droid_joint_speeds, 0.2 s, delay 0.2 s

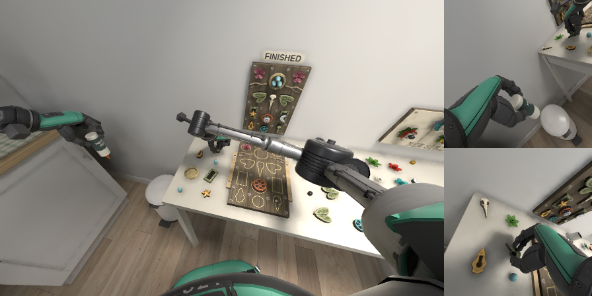R joints 63 21 -71 87 25 -104 102, 545 -94 38, -1 1 -100, 67 -74 -1, 19, tips 15 30 124, 23 64 125, 6 63 125, -10 41 61, -22 40 56. L joints 55 67 -47 86 99 -54 -34, 571 333 145, 14 -11 -98, -75 64 -18, 28, tips 16 -25 124, 24 -68 125, 6 -68 125, -10 -43 56, -22 -42 51. Torso joints 300. Base. Head -12 42. Camera 112 -17 497, 68 -15 -72, -21 -98 1

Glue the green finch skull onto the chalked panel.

[-0.05, 0.43, -0.08, 0.64, 0.10, 0.27, -0.39, 0.96, 0.000, 0.000, 0.000, 0.000, 0.000, 0.000, 0.000, 0.000, 0.000, 0.000, 0.000, 0.000, 0.000, 0.000, 0.000, 0.00, 0.00, 0.00, 0.00, 0.00, 0.00, 0.00, 0.86, 0.000, 0.000, 0.000, 0.000, 0.000, 0.000, 0.000, 0.000, 0.000, 0.000, 0.000, 0.000, 0.000, 0.000, 0.000, 0.001, 0.000, 0.000, 0.00, 0.00, 0.00]
